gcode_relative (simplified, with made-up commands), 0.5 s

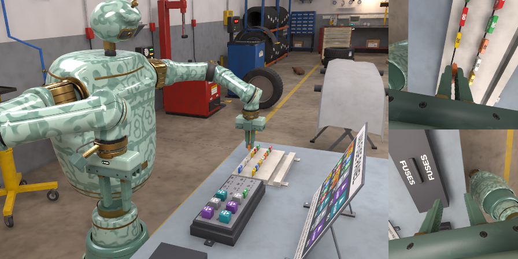R 355 -383 222, -1 0 -100, -100 -7 1, 40. L 417 378 91, 0 0 -100, 100 1 0, 7. Base. Camera 819 -911 618, -43 84 -32, 90 45 -3

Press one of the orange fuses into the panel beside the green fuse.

T2 G91 G1 X15.9 Y-97.1 Z25.3 A0.0 B0.0 C0.0 S0.3
